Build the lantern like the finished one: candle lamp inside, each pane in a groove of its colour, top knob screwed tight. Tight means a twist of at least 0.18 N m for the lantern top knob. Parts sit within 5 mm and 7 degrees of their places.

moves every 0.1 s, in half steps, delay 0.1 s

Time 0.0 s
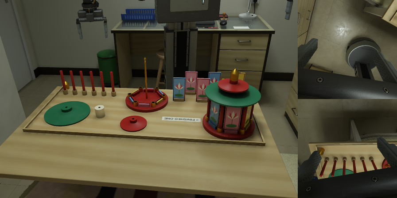C530 R429594569500600500600500507110e407505624 L657572537500600500400500492110e668497598

hold
B502500496
B509500485
B517500468
R496502497 L497502493 B526499452
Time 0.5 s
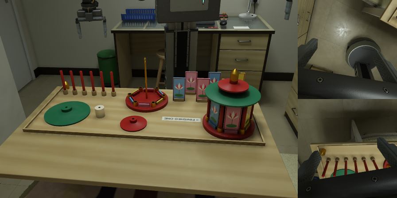C530 R425594572500600500600500504110e405505626 L652571530500600500400500496110e665497590

L493502491 B533498440
L493500495 B539498431
R498502500 B541497427
R500500502 L498500500 B542497425
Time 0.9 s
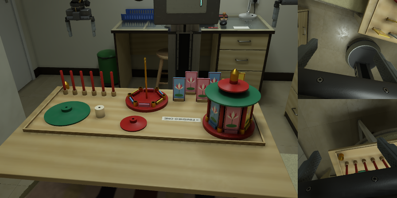C530 R411594580500600500599500488110e401505636 L628572502500600500401500512110e653497565

B542497425
B539497431
L500500500 B534498439
B527499452
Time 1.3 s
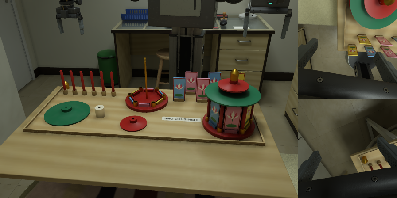C530 R394594595500600500594500467110e396505652 L590572473500600500406500533110e628497529

R502498502 B519499468
L507498505 B510499481
R504496501 L509498505
hold
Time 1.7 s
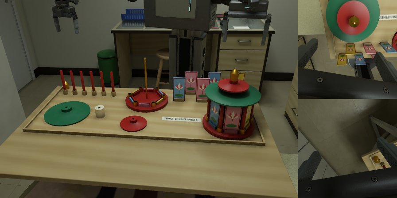C530 R388595601500600500591500459110e395505659 L574572463500600500409500541110e612497513

hold
hold
hold
R498486500 B500500500
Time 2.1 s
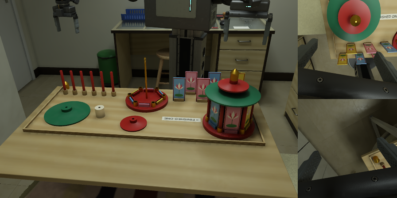C530 R389594601500600500591500459110e395505659 L575572464500600500409500541110e613497513

R500468500
R502448500e528456502
R502442500e534446501
R502448500
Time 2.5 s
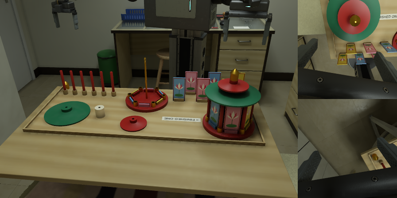C530 R389587601500600500591500460110e398501659 L575572464500600500409500541110e613497513

R500464500
R500482502
R498494500
R500500500
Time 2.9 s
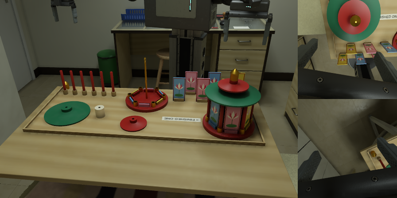C530 R389581601500600500591500459110e402495660 L575572464500600500409500541110e613497513

hold
hold
hold
R498500500498498500500
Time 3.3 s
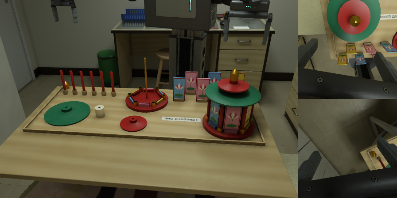C530 R389581601500600500591500459110e402495660 L575572464500600500409500541110e613497513

R498502500496496497500
R496502497494492497500
R495504495491486495500
R493504493487482494500
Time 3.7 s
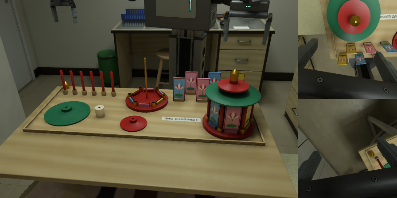C530 R388582600502600496593497465110e401497662 L575572464500600500409500541110e613497513

R491506493485478494500
R489506490483476494500
R488508488479472493500
R488510484475466494500
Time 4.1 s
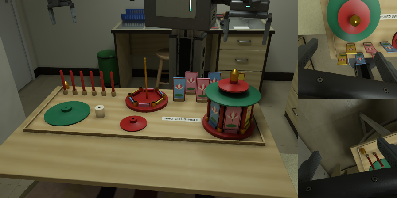C530 R386583598509598485598489482110e399503668 L575572464500600500409500541110e613497513

R489512480470462496500
R489512476468460497500
R488514470464456501500
R489516464459454502500
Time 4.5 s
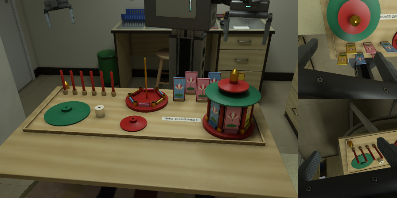C530 R384585594516594470599486508110e396511673 L575572464500600500409500541110e613497513

R490516458457450506500e479584523
R493514451454448510500e478590515
R496514443449446515500e479594505
R499514435447446519500e480594497
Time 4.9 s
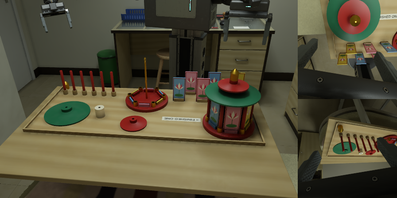C530 R382588584527581448588501548110e391532678 L575572464500600500409500541110e613497513

R504510426444444522500e478596487
R510506419442446526500e480590471
R513504409439446532500e483590461
R520500400436446535500e484588445
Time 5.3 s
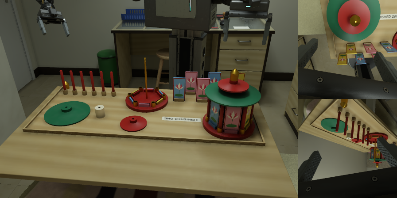C530 R383590571537565433566533568110e388546675 L575572464500600500409500541110e613497513

R529496393434448539500e487584436
R542492389434450541500e489578424
R557492383434450541500e493570410
R578492376432450541500e496564396
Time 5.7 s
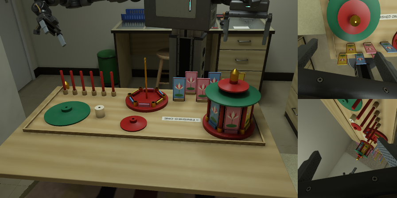C530 R390589550548543424527575560110e385563663 L575572464500600500409500541110e613497513

R597494372432450541500e502558383
R615494373434450541500e510550372
R623494374437452544500e517532363
R622496380443456546500e520508359
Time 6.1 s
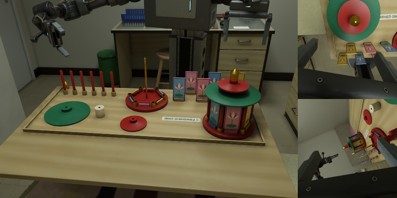C530 R409588525565525428487597522110e386574640 L575572464500600500409500541110e613497513

R611500388450460552500e525484364
R593504402460466555500e526464374
R579504414466470556500e528450389
R567500425468470556500
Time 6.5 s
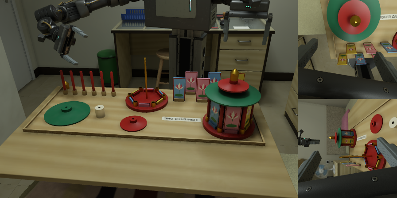C530 R430588503574528439453587484110e390573612 L575572464500600500409500541110e613497513

R558496433470472556500
R549490440470472556500
R540488447472474555500
R531484452474474553500
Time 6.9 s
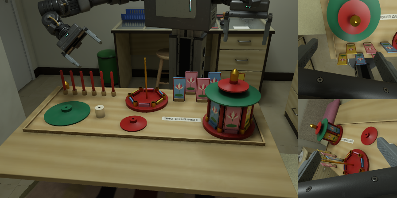C530 R442587490572545446431558456110e396560594 L575572464500600500409500541110e613497513

R522482459477476549500
R515478464479478546500
R508480471482482542500
R503480476485484536500
